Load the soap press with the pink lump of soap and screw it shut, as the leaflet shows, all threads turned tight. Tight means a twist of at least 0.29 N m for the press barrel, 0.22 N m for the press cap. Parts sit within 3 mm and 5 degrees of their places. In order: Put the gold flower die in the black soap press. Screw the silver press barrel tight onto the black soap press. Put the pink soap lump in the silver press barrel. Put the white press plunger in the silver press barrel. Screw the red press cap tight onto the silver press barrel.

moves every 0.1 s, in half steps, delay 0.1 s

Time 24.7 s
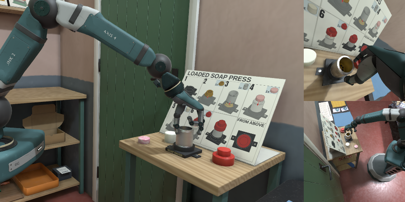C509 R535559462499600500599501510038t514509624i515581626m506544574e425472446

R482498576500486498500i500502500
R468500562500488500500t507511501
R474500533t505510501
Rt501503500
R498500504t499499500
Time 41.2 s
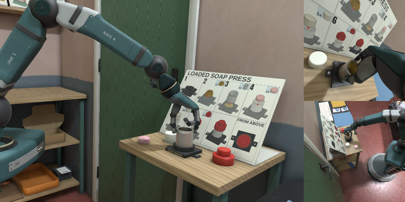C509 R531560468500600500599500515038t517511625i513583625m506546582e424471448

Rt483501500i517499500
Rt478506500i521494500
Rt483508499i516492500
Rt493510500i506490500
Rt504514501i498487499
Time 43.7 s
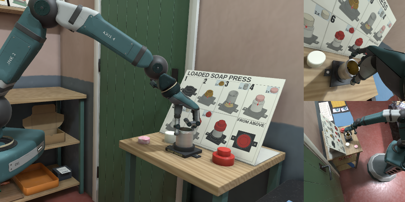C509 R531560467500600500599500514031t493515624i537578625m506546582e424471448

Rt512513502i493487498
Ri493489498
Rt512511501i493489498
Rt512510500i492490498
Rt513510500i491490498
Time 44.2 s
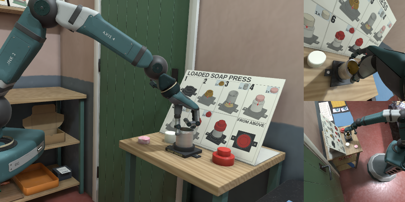C509 R531560467500600500599500515027t497518625i533575625m506546582e424471448

Rt514511500i491490498
Rt514511499i491491498
Rt515512499i492490498
Rt515512499i493490498
R501498494t507497501i496504500
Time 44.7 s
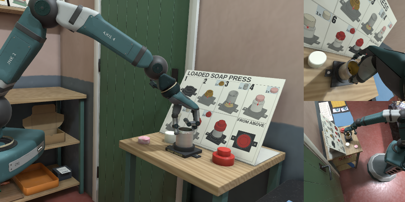C509 R531560468500600500599500515031t502515624i525578625m506546582e424471448

Rt506496501i498506500
Rt504494501i499507500
Rt499496500i502504500
Rt494499500i507501500
Rt488503500i511497500
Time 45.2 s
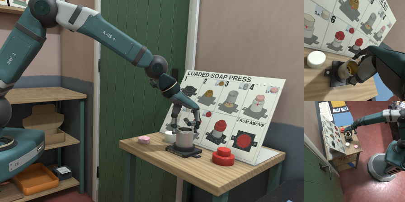C509 R531560467500600500599500514041t506509625i524585625m506546582e424471448

Rt488506499i513495500
Rt491507499i508494500
Rt499510500i501491499
Rt506515502i495486499
Rt509517501i493485498
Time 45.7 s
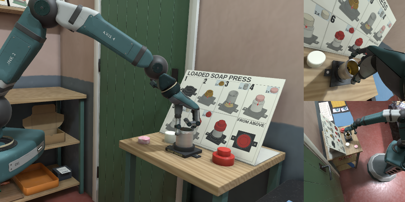C509 R531560467500600500599500514028t494518624i536576625m506546582e424471448

Rt512512502i494489499
Rt511511501i493489498
hold
Rt511510501i493489498
Rt511511500
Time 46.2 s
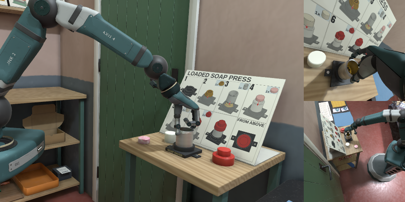C509 R531560467500600500599500515027t496518625i533575625m506546582e424471448

Rt512511500i493490498
Rt512511500
Rt512511500
Ri494490498
Rt502497500i500504500
Rt500495500i501507500
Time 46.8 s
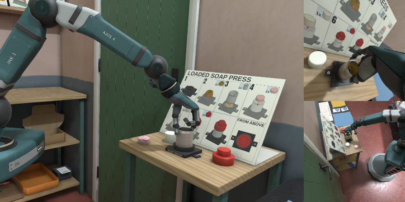C509 R531560468500600500599500515029t498517624i530576625m506546582e424471448

Ri502507500
Rt497498500i503503500
Rt495500500i504499500
Rt495502500i506497500
Rt496503499i505497500
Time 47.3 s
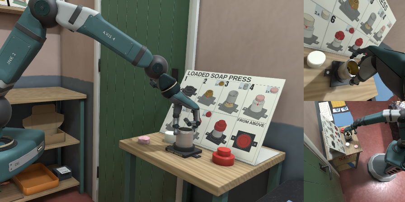C509 R531560467500600500599500514036t495512624i534581625m506546582e424471448

Rt500507500i501494500
Rt505512501i496489499
Rt508516501i492485498
Rt512512502
hold
Ri494489498
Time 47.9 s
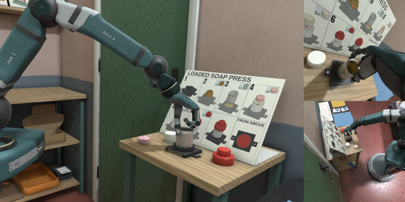C509 R531560467500600500599500514025t496519625i535574625m506546582e424471448

Rt510511501
Ri493489499
Rt511511501
Ri494490498
hold
Rt511511501
Rt508513500i496489498
Rt504506501i498495500
Rt500498500i502504500
Rt499495500i502506500
Rt503494500i498508500
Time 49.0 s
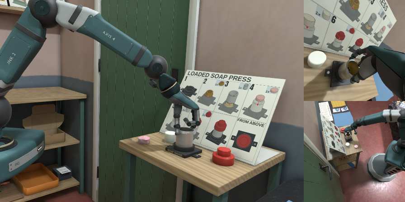C509 R531560468500600500599500515028t496517625i533576625m506546582e424471448

Rt509493500i491507500
Rt515494500i485506500
Rt516495500i485504500
Rt498501500i501500500m500500499
Rt503499499i497500500m500498494
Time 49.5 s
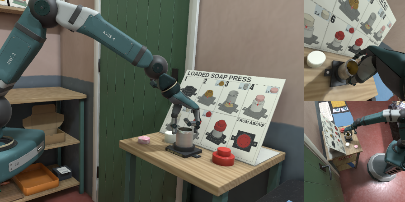C509 R531560467500600500599500514042t510509625i520586625m506546582e424471448

Rt505499499i496500500m500498493
Rt507495499i493496500
Rt503503500i497494500
Rt501505500
Ri500495500
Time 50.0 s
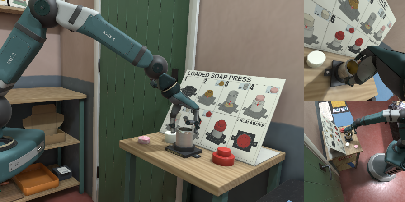C509 R531560467500600500599500514041t515507624i515583625m506544575e424471448

Rt500504500i501500500
Rt500504500
Rt500499500i500499500
Rt500504500i500492500m500500498
Rt501509499i501487499m500500497
Rt501513499i501486499m500500497
Rm500500497
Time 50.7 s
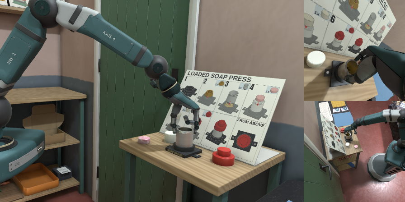C509 R532560467500600500599500514034t515513624i515580626m506544572e424471448

Rt501513498i501485498m500500497
Rm500500497
Rm500500497
Rm500500497
Rt501515498m500500501
Rt500503500i500497500m500500503
Rt500495500i500505500m500500504
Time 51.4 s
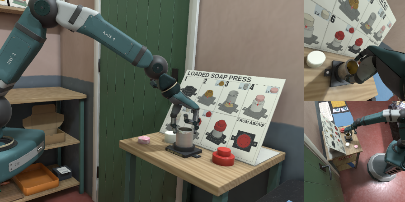C509 R531560467500600500599500514033t515513624i515580625m506544568e424471448

Rt496496500i504504500m500500503
Rt488498500i512501500m500500503
Rt481504500i519496500
Rt480508499i519492500m500501502
Rt488510500i511491500
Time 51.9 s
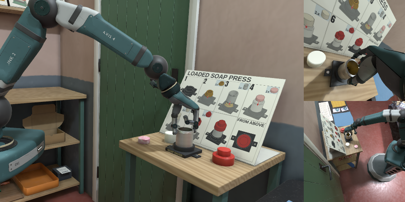C509 R531560467500600500599500514036t500512624i531581626m506544573e424471448

Rt499512500i501488499m500500502
Rt508516501i494485498
Rt510516500i492485497m500500501
Rt513511501i492488498
Rt513510501i491489498
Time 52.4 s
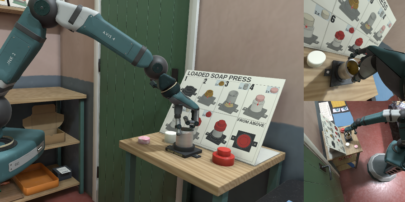C509 R531560467500600500599500514021t493522624i537572625m506544575e424471448

R500498500t515509500i490490498m500500501
Rt517509500i488490498
Rt519510499i487490497
Rt519512499i487490498
Rt519513498i488489497
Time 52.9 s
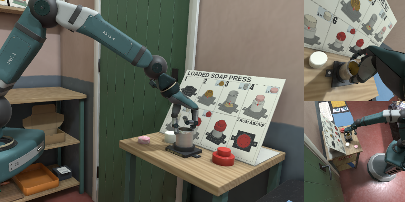C509 R531560469500600500599500515029t500516624i527575626m506544576e423471448

Rt519514498i489488498
R504498482t513515498
R505498478t505497500i493505500
Rt500493500i496506500
Rt497494500i499505500
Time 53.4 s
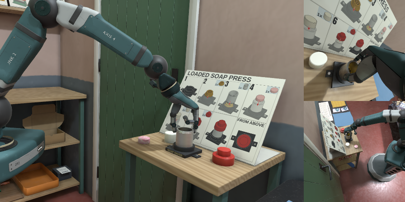C509 R531560468500600500599500515034t520514624i515581626m506544576e424471448

R501500494t489497500i508502500
Rt481502500i518498500
Rt477507500i522493500
R500500500t482510499i516491499
Rt494512500i506489499
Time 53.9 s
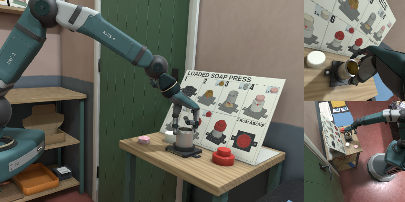C509 R531560467500600500599500514034t496513624i534580626m506544576e424471448

Rt504515501i496486499
R500500498t509516500i492485498
R500500498t512512501i492488498
Rt513511501i492489498
Rt514510500i491490497
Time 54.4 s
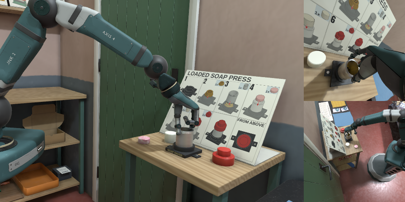C509 R531560467500600500599500514023t494520624i536572626m506544576e423471448

Rt516510500i489490498
Rt518510499i488491497
Rt521510499i488491498
Rt520513499i488490498
Rt519514498i489489498
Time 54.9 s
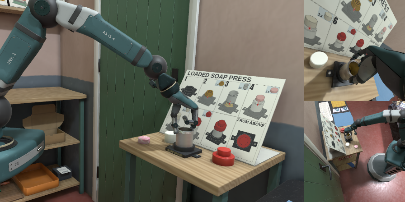C509 R531560469500600500599500516030t503515624i526576625m506544576e423471448

Ri491488498
R504500480t505512498i493490499
Rt500502500i494498500
R503500480t498494500i496505500
R502500484t497493500i497506500
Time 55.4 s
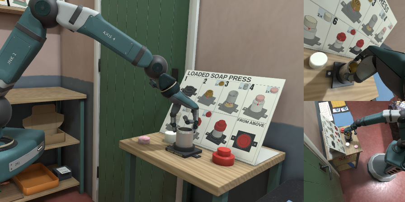C509 R531560469500600500599500515031t521516624i515580626m506544576e424471448

hold
R500500498t497497500i501502500
Rt497499500
R500500502t497499500i502500500
Rt500501500i500500499
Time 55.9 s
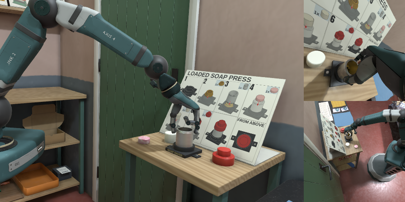C509 R532560467500600500599500514040t516509624i514585626m506544576e424471448

Rt499500500i501500499m500500499
R500500498
R501498496t499500500
R498486498
R496472501
R478468511500498500500
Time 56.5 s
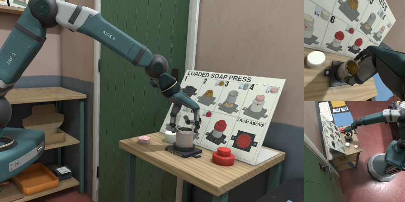C509 R531559467500600500599500514040t515509624i515585625m506544575e423471448

R457474523500494500500
R433492534500490500500
R420510542500488500500
R418522546500488500500
R418530546500488500500
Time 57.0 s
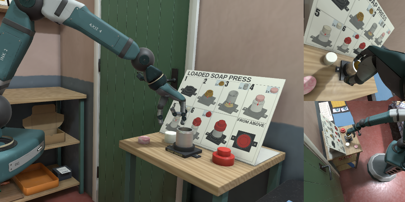C509 R518555474501600500598500521040t515509624i515585625m506544575e412466448

R426536541500488502500
R437536536500490502500
R452536530500492500500
R463534524500494500500
R478532515500496502500
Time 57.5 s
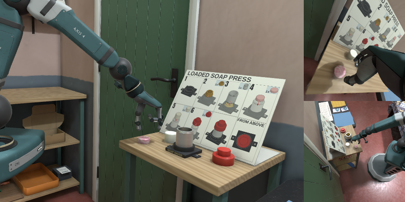C509 R500564483501600500595499531040t515509624i515585625m506544575e403463448

R489526509500498502500
R495514505
hold
hold
hold
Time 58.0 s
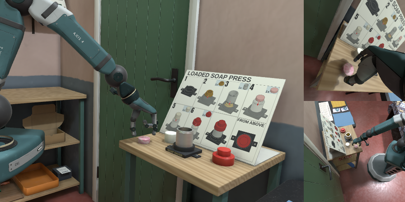C509 R497569485500600500594500533040t515509624i515585625m506544575e404464449

R500508500t500505500i500494500
R500516500
R500520500i500494500
R498518500t500504500i500495500
R500514500i500495500
R500510500t500504500
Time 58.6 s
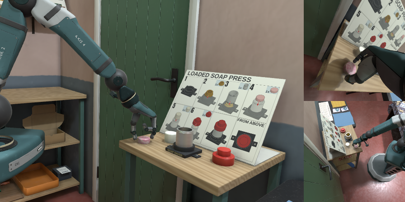C509 R497573485500600500594500533031t515514624i515577625m506544575e406464450

Rt500504500i499496500
Rt500504500i499496500
Rt500504500i500499500
Rt501503500i501498500m500500499
Rt500506499i501494499m500500497
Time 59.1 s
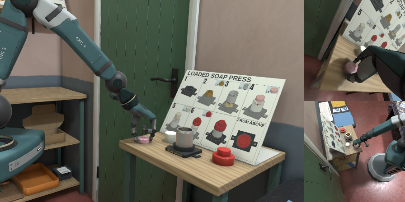C509 R497574486500600500594500533025t515518624i515573625m506544575e407465450

Rt500509498i501489498
Ri501490498m500500497
Rt501510498i501489498m500500497
R500498500t501510499m500500497
R502486500m500500497
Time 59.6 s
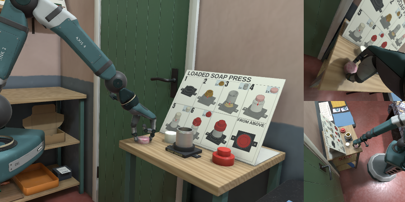C509 R497574486500600500594500533024t515519624i515572625m506544571e407465450

R504472499m500500497
R511460493500502500500
R522452487500504500500t501511498m500500497
R539448479500508500500
R552446472500510500500m500500497
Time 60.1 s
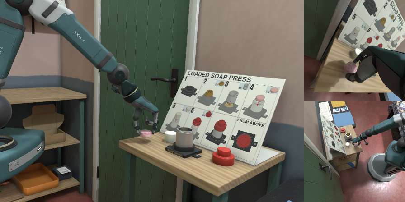C509 R499566484500600500595500531024t515519624i515572625m507544566e404464449

R561448467500510500500
R567452462500510500500
R570460460500512500500
R570466460500512498500
R565476462500510498500
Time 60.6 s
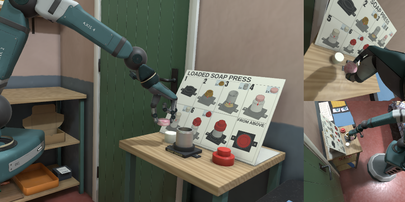C509 R516553476500600500598500522024t515519624i515572625m507544563e410465448

R559486465498508500500
R550498470498506500500
R539508477500504498500
R524516485500504498500
R511518491
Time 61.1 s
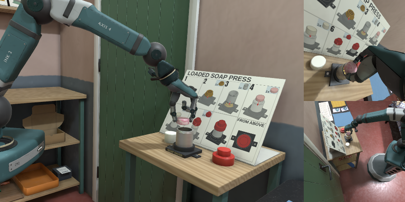C509 R530551468500600500599500515024t515519624i515572625m507544563e420469448

R502512496
hold
hold
hold
hold
R500504500
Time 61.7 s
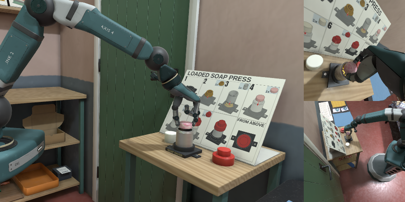C509 R532553467500600500599500514024t515519624i515572625m507544563e421470447

R500508498
R500508498
R500508500
R500508500
R500506500
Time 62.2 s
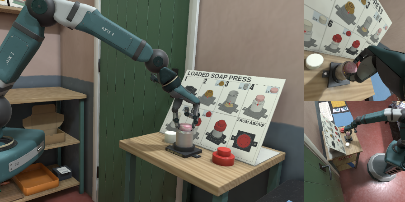C509 R532555467500600500599500514024t515519624i515572625m507544563e422470448

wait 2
Rt501508499i501492499m500501499
Rt500503500i500497500m500501500
Rt500499500i500501500m500499500
Rt500497500i500503500m500499501
Rt500495500i500505500
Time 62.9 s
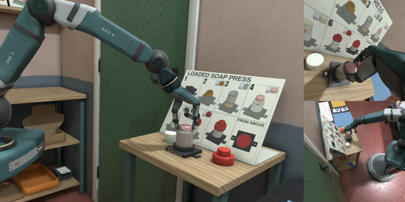C509 R532556467500600500599500514026t515518624i515574625m507544563e422470448

Rt500489500i500512500m500500505
Rt500492500i500510500m500500506
Rm500499507
Rm500500506
hold
